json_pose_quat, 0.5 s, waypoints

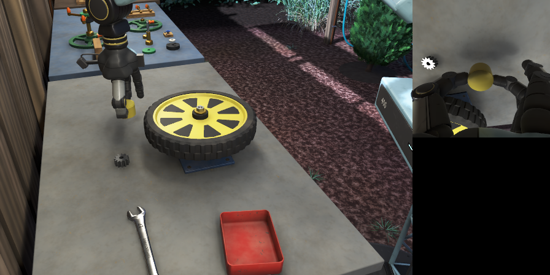R 828 -99 77, -1 0 -100, 17 -98 0, 44, tips 0 -36 159, 30 95 176, 0 31 159, -30 95 176. Camera 497 767 563, 10 -83 -54, -99 -12 0
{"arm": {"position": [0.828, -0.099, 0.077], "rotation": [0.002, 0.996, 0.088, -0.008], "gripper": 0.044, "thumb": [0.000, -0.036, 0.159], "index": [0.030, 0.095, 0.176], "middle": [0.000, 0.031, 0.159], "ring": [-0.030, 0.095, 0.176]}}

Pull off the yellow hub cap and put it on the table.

{"arm": {"position": [0.833, -0.102, 0.020], "rotation": [0.005, 0.999, 0.042, -0.003], "gripper": 0.029, "thumb": [0.000, -0.019, 0.152], "middle": [0.000, 0.007, 0.148]}}
